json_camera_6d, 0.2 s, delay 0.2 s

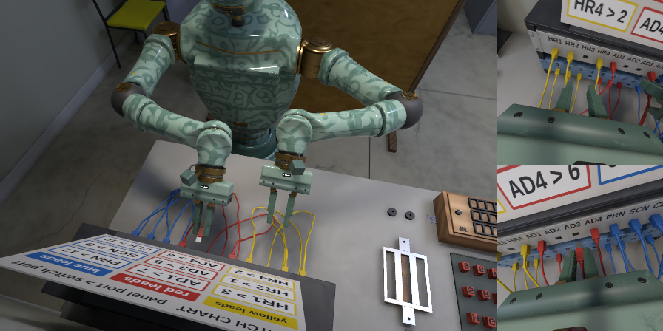R -110 149 675, -16 98 13, -97 -18 15, 14. L 68 124 663, -17 98 10, -97 -19 15, 27. Base. Camera 805, -2 -57 -82
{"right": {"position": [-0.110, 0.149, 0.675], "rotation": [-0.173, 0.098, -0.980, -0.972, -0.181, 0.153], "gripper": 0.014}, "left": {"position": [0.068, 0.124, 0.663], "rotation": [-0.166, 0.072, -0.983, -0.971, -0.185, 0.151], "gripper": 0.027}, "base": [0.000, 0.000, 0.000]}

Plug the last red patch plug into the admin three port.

{"right": {"position": [-0.109, 0.167, 0.674], "rotation": [-0.179, 0.085, -0.980, -0.971, -0.178, 0.162], "gripper": 0.000}, "left": {"position": [0.067, 0.124, 0.663], "rotation": [-0.167, 0.073, -0.983, -0.971, -0.183, 0.152], "gripper": 0.027}, "base": [0.000, 0.000, 0.000]}
